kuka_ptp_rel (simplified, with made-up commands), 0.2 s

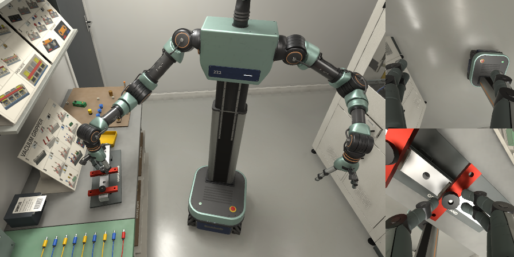R joints 24 38 61 -146 92 -84, 484 -550 100, -5 -1 -100, -40 -91 3, 35, tips 0 -26 145, 12 26 147, -12 25 146. L joints -13 64 100 -118 81 -81, 378 502 138, 0 0 -100, 0 -100 0, 126, tips 0 75 145, 12 -74 147, -12 -74 147. Torso joints 880. Base. Camera 1167 7 1046, -73 -14 -66, -19 98 1

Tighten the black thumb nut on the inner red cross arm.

R: PTP_REL {A1 -1.21, A2 0.15, A3 1.77, A4 -0.29, A5 -0.43, A6 -24.03}
R: GRIP(35.2)
